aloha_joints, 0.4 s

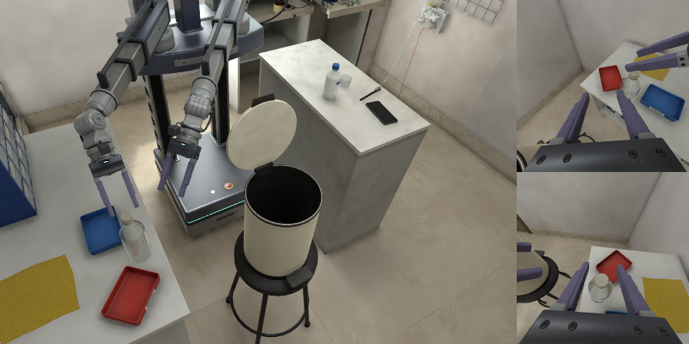R joints 33 93 134 34 -51 133, 758 -509 245, 77 2 -64, 2 -100 0, 52. L joints -35 154 158 17 -40 158, 760 -376 251, 52 -59 -62, -75 -66 0, 52. Torso joints 709. Camera 1423 -504 1028, -58 35 -73, 48 88 4
[-0.605, 0.154, 0.158, 0.300, -0.701, 2.759, 0.65, 0.576, 0.093, 0.134, 0.589, -0.884, 2.324, 0.65, 0.709]

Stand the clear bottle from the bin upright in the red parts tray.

[-0.604, 0.154, 0.158, 0.301, -0.700, 2.757, 0.65, 0.576, 0.092, 0.134, 0.591, -0.883, 2.324, 0.65, 0.691]
